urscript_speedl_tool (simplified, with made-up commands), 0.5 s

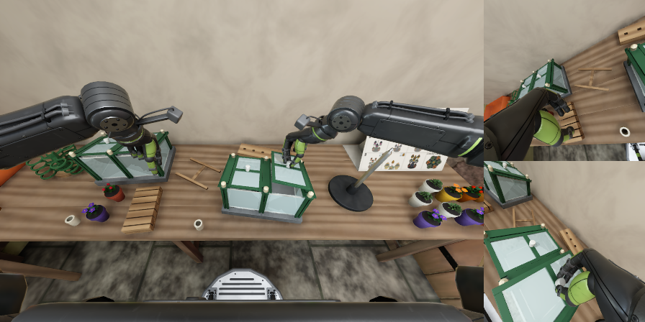R 161 414 360, -14 95 -29, -35 22 91, 9, tips 15 30 124, 23 55 125, 6 54 125, -10 42 56, -22 41 51. L -252 364 298, -2 96 -27, 34 -25 -91, 28, tips 15 -25 124, 24 -68 125, 6 -68 125, -10 -40 66, -21 -39 59. Base. Head 0 49. Camera 647, 0 75 66, 100 0 0

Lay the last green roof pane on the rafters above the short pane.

right: speedl(in_tool([0.001, 0.000, 0.005, 0.01, 0.01, -0.02]), a=5)
right: rq_move(255)
right: set_thumb([0.000, 0.000, 0.000])
right: set_index([0.000, 0.000, 0.000])
right: set_middle([0.000, 0.000, 0.000])
right: set_ring([0.000, 0.000, 0.000])
right: set_little([0.000, 0.000, 0.000])
left: speedl(in_tool([0.000, 0.000, 0.000, 0.00, 0.00, 0.00]), a=5)
left: rq_move(181)
left: set_thumb([0.000, 0.000, 0.000])
left: set_index([0.000, 0.000, 0.000])
left: set_middle([0.000, 0.000, 0.000])
left: set_ring([0.000, 0.000, 0.000])
left: set_little([0.000, 0.000, 0.000])
set_base([0.000, 0.000, 0.000])
set_head([0.00, 0.00])
